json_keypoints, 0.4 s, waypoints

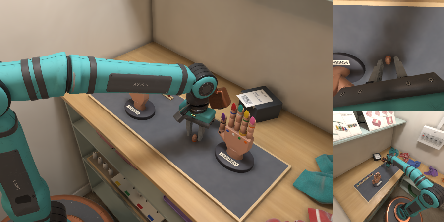R 616 -52 892, 0 0 -100, -51 86 0, 31. Camera 224 -632 1604, 33 68 -66, 90 -44 0
{"arm": {"points": [616.5, -51.6, 1011.9, 629.3, -73.6, 891.9, 603.1, -29.8, 891.9]}}

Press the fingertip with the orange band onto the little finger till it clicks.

{"arm": {"points": [616.5, -51.4, 1000.7, 629.3, -73.3, 880.7, 603.1, -29.5, 880.8]}}
